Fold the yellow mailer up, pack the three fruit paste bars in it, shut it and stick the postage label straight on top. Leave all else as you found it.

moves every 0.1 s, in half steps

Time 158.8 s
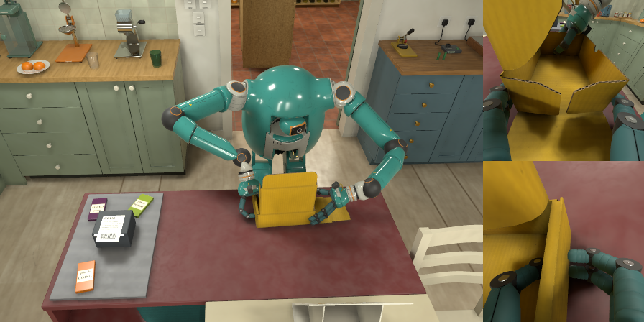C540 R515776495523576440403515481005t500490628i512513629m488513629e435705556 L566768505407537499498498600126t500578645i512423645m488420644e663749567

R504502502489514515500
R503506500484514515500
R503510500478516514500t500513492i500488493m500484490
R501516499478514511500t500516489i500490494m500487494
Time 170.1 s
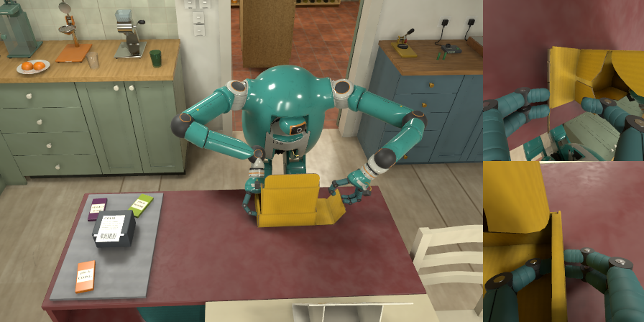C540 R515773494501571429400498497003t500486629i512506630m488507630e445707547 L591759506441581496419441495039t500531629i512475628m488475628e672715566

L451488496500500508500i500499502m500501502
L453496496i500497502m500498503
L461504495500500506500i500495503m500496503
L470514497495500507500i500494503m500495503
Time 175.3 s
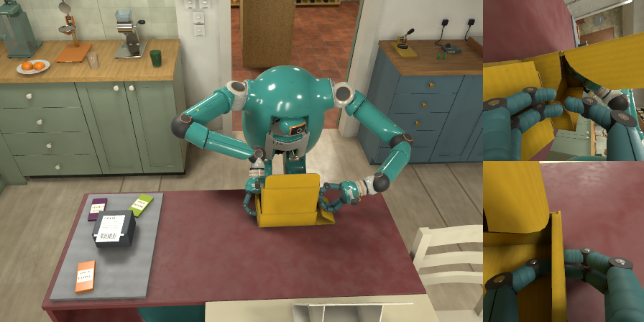C540 R516773494501571429400498497003t500486629i512506630m488507630e445707547 L574759504406531488467408522011t500514629i512481630m488489631e670746573

L534472505505494463500t500519502i500492501m500481500e534402494
L530474503505492463500t500511501m500484499
L528474502505490463500m500489500
L527478503505492461500t500501499m500496500
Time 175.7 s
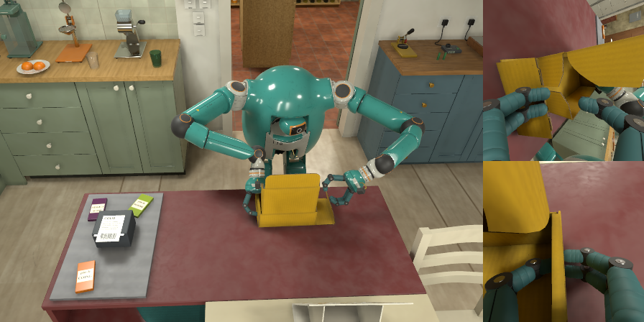C540 R516773494501571429400498497003t500486629i512506630m488507630e445707547 L580754505419556484442420516038t500528630i512475631m488471630e676726572

L527482503505492461500t500499499m500502501
L521490503505492463500
L515494502505492463500
L513498502504494462500t500499500m500502500
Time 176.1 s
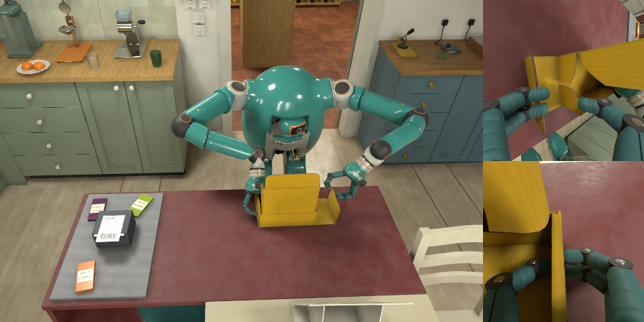C540 R516773494501571429400498497003t500486629i512506630m488507630e445707547 L585752505438576482421439509035t500527629i512475631m488474631e675714569

L513498502504494462500
L513500502504492462500
L513500502505492461500
L513502502505494461500
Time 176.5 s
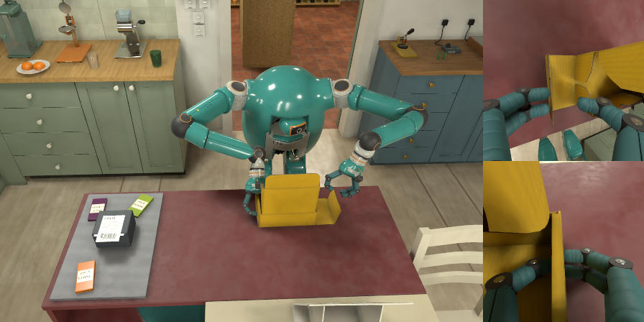C540 R516773494501571429400498497003t500486629i512506630m488507630e445707547 L588753506460590481408460504034t500526629i512475631m488474631e670707564

L511502501503494465500
L507502499501496477500
hold
hold
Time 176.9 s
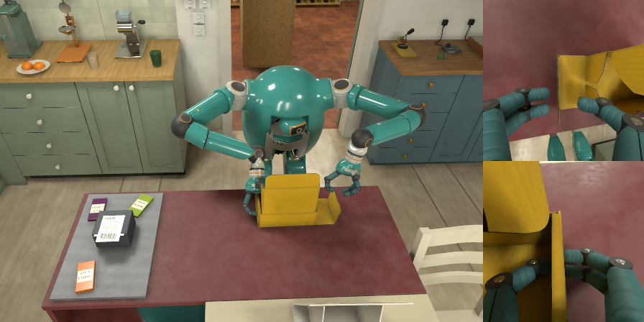C540 R516773494501571429400498497003t500486629i512506630m488507630e445707547 L590753506477595482403476501034t500526629i512475631m488474631e665704559

L500520506495496494500t500497500i500504500m500504500
L498540510489494491500t500496500i500505500m500505500
L495550510488494492500t500496500i500505500m500505500
L494552505488496495500t500497500i500505500m500505500
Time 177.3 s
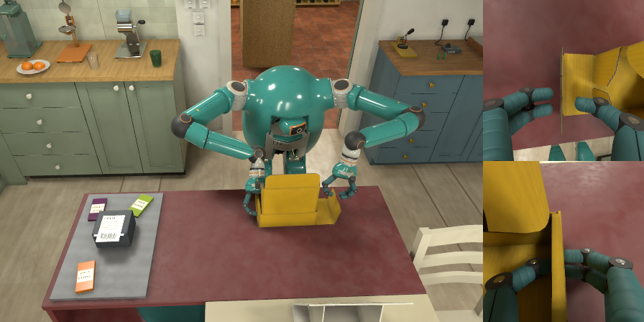C540 R516773494501571429400498497003t500486629i512506630m488507630e445707547 L590761508483595474402481498026t500523629i512480631m488479631e665706559

L493556504489498497500t500497500i500505500m500505500
L491556502493500498500i500505500m500505500e496520496
L493544501496500498500t500497500i500505500m500505500
L494528500497500500500t500496500i500505500m500505500
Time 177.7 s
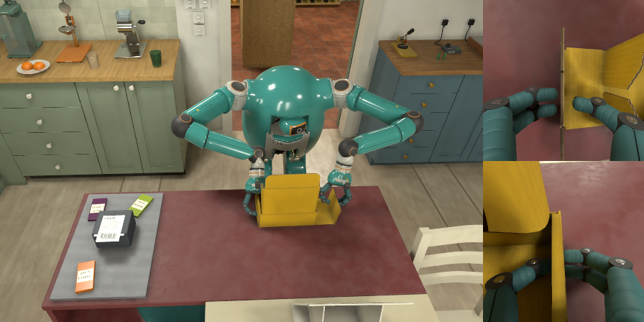C540 R516773494501571429400498496003t500486629i512506630m488507630e445707547 L588771508484594469401483499017t500520629i512486631m488485631e665710558

L497516500t500496500i500505500m500505500
Lt500496500i500505500m500505500
Lt500496500i500505500m500505500
Lt500496500i500501500m500505500
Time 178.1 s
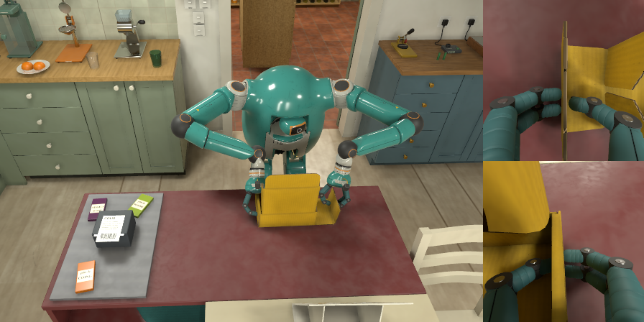C540 R516773494501571429400498496003t500486629i512506630m488507630e445707547 L588773508484594469402483499007t500515630i512491631m488491631e665711558

Lt500496500i500499500m500505500
Rt500517489i500485490m500485491 Lt500495500m500505500
Lt500495500m500500499
Lt500495500m500499499
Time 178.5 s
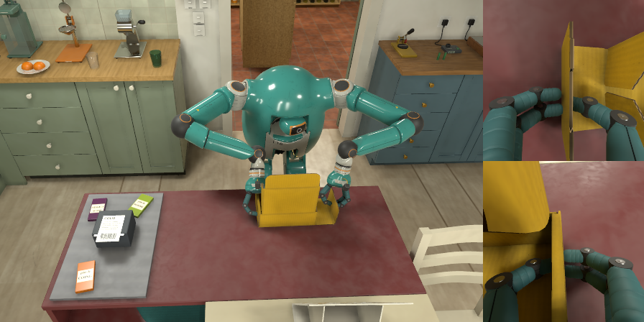C540 R516773494501571429400498496003t500486629i512506630m488507630e445707547 L588772508484594469402483499002t500510630i512489631m488492631e665711558

Lt500495496i500506497m500507496
Lt500490492i500511494m500514493
Lt500486488i500515491m500518489
L497492500i500512493
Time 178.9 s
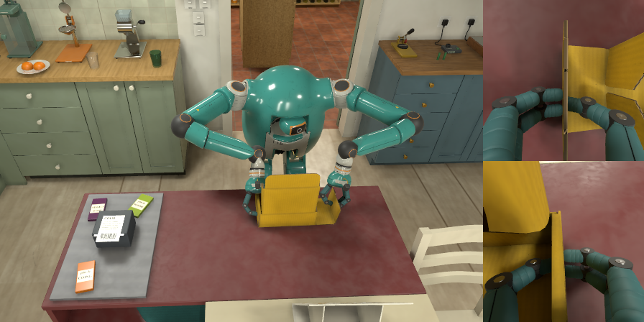C540 R516773494501571429400498497003t500486629i512506630m488507630e445707547 L588773508484594469401483499000t500508629i512492630m488493631e665711558

L493482498t500485489i500513493m500517490
L490474498499500499500
L487470498
L482466498m500518489
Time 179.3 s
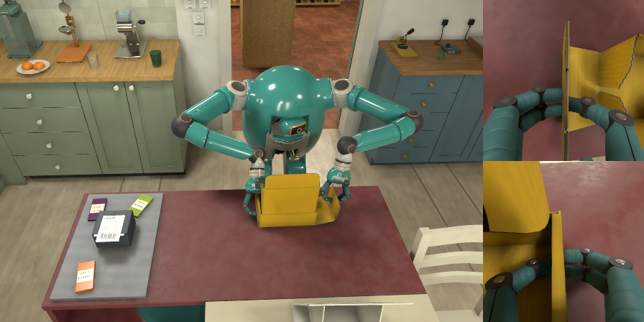C540 R516773494501571429400498497003t500486629i512506630m488507630e445707547 L587767508486594468401484498000t500508629i512493630m488493631e664709558

L476466497
L472468498500500500500
L469470498
L465474497500502500500
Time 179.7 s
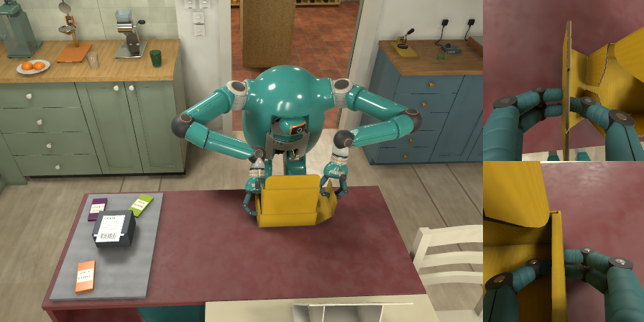C540 R516773494501571429400498497003t500486629i512506630m488507630e445707547 L583760507487594468401485498000t500508629i512493630m488493631e660706555

L460478498500502500500
L460482498
L460488498500500500500
L462494496
